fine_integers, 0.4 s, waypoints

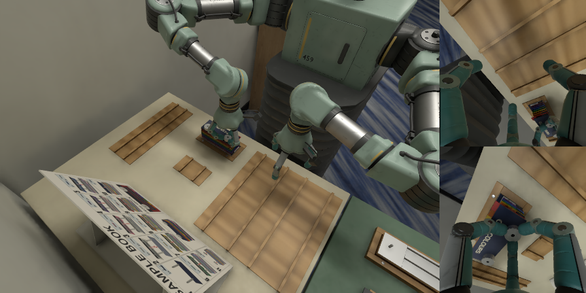R 373 -139 64, 0 0 -100, 99 12 0, 20, tips 0 -18 132, 16 9 131, -15 9 131. L 351 72 102, 0 0 -100, 100 4 0, 110, tips 0 63 147, 55 -31 147, -55 -32 147. Base. Camera 820 204 708, -49 -41 -77, -65 76 1
37285,-13861,6402,20794,23522,-6,2005,0,-1803,13175,1625,878,13136,-1535,853,13126,35099,7168,10227,-21700,-22687,46,11036,0,6343,14691,5468,-3148,14654,-5450,-3164,14668,0,0,0

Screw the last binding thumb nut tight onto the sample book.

37232,-13881,6143,25582,18229,-28,508,0,-1297,12892,787,432,12614,-759,454,12684,35117,7213,10218,-21813,-22582,-42,11096,0,6362,14688,5498,-3169,14650,-5477,-3190,14664,-1,-6,0
